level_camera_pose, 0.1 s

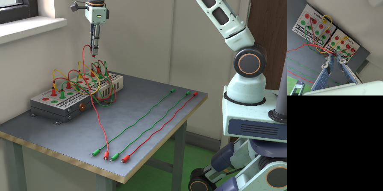R -188 422 1419, -7 99 9, -38 -11 92, 12. Base. Camera 640, 1 40 92, 100 -3 0
R453606605493599509462489592012 B500500500

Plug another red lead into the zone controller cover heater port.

R442609604481598502469492595000
